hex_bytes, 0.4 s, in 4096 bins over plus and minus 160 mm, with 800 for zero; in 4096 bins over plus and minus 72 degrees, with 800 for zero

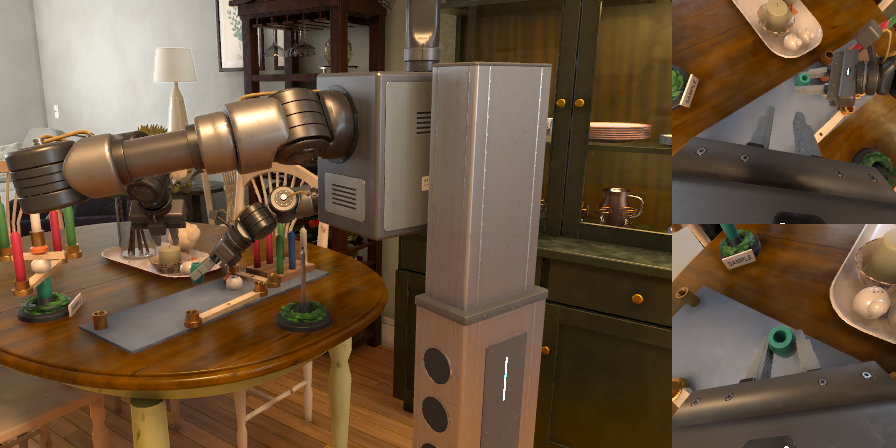R -356 462 1396, -77 64 -3, -4 -1 100, 31. L -388 340 1266, -6 77 64, 100 0 10, 28. Base. Camera 525, 0 23 97, 100 0 0

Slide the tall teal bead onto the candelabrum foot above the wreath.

81261D43B8B57FB767C69800800800800800800BFE800800800
